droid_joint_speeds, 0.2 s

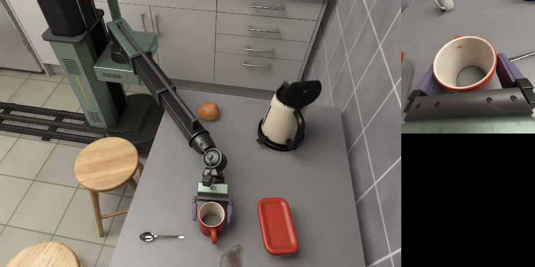R joints 49 226 226 -61 -39 -113, 631 -812 60, 10 -95 -30, -99 -10 0, 94. Torso joints 375. Camera 667 -1144 896, -12 61 -78, 98 19 -1

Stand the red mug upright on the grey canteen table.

[0.00, 0.000, 0.000, 0.00, 0.00, 0.00, 0.00, 0.000]
